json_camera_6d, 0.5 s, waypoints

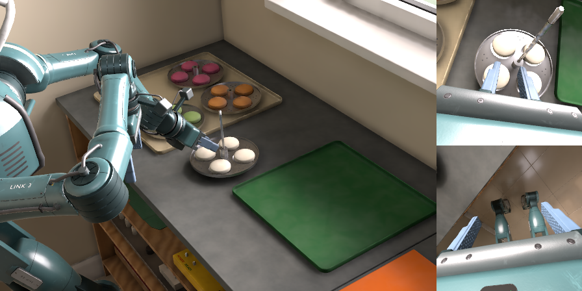R -176 29 1482, 9 83 56, -1 56 -83, 110. L -24 -5 1811, 64 33 69, 56 42 -72, 32. Base. Camera 1824, -9 -83 -55
{"right": {"position": [-0.176, 0.029, 1.482], "rotation": [0.996, -0.065, -0.060, -0.014, 0.558, -0.829], "gripper": 0.110}, "left": {"position": [-0.024, -0.005, 1.811], "rotation": [0.523, -0.848, -0.083, 0.561, 0.416, -0.716], "gripper": 0.032}, "base": [0.000, 0.000, 0.000]}

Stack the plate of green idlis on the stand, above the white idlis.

{"right": {"position": [-0.176, 0.029, 1.482], "rotation": [0.996, -0.065, -0.061, -0.014, 0.558, -0.830], "gripper": 0.110}, "left": {"position": [-0.114, -0.093, 1.959], "rotation": [0.416, -0.909, 0.021, 0.743, 0.326, -0.585], "gripper": 0.032}, "base": [0.000, 0.000, 0.000]}
